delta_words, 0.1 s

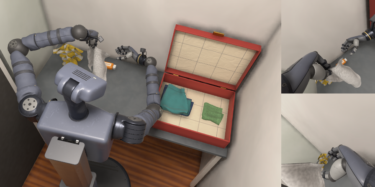R -57 1248 1108, -96 26 -8, -8 0 100, 47, tips 15 16 124, 21 78 125, 4 78 125, -12 78 121, -27 80 110. L -186 1112 1038, 0 100 1, -30 1 -95, 0, tips 14 -40 125, 20 -52 126, 4 -54 126, -13 -47 122, -27 -49 110. Base. Camera 1484, 6 83 55, 100 -7 0

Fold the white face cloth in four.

R left 11 down 4 away 1 ccw 1 open 1t500500500i500500500m500500500l500500500 L right 0t505465483i499521491m501510495r500500500l500500500 B500500500
